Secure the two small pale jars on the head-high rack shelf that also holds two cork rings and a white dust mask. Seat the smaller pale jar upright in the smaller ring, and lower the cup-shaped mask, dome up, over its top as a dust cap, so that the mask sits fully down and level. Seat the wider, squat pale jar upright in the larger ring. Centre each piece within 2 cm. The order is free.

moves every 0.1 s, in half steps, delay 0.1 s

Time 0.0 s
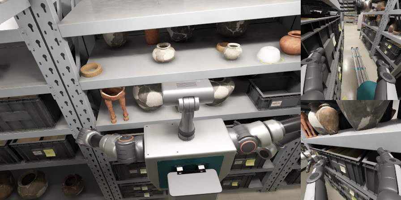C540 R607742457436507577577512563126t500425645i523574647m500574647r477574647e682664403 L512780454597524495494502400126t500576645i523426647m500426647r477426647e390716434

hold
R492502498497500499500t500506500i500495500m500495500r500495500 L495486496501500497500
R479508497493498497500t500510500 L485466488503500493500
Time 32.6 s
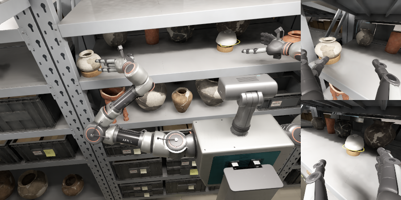C540 R628615491448520583581483555126t500425645i523574647m500573647r477573647e726651430 L450612472453512587588500548112t500566645i523398629m500436647r477398629e424670404

hold
hold
hold
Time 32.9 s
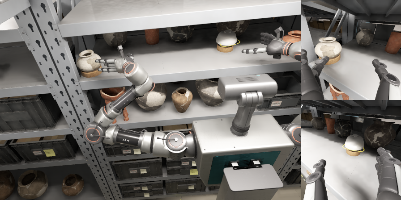C540 R628615491448520583581483555126t500425645i523574647m500573647r477573647e726651430 L450612472453512587588500548112t500566645i523398629m500436647r477398629e424670404

hold
hold
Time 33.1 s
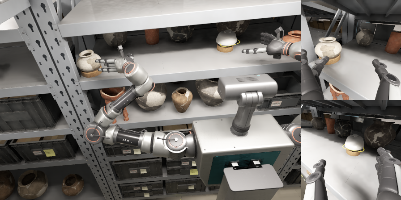C540 R628615491448520583581483555126t500425645i523574647m500573647r477573647e726651430 L450612472453512587588500548112t500566645i523398629m500436647r477398629e424670404

done
